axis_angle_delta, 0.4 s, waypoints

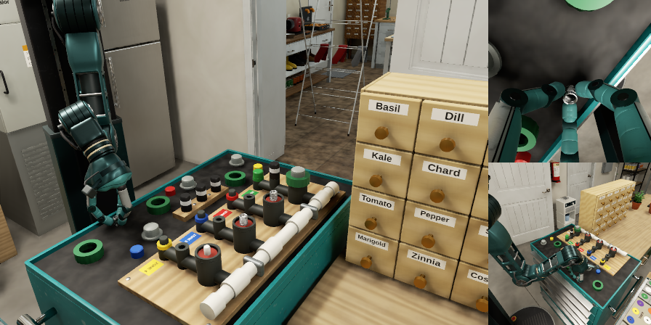R 416 -103 8, 0 0 -100, -96 -29 0, 16, tips 0 -15 152, 15 8 153, -15 9 152. Base. Camera 1226 -330 504, -73 54 -42, 61 79 -4

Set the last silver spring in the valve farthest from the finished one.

position: 0.5 0.1 1.1; gripper: 0.0; thumb: 0.0 0.8 -0.3; index: -1.1 -0.6 -0.5; middle: 1.1 -0.6 -0.5
base: 0.0 0.0 0.0
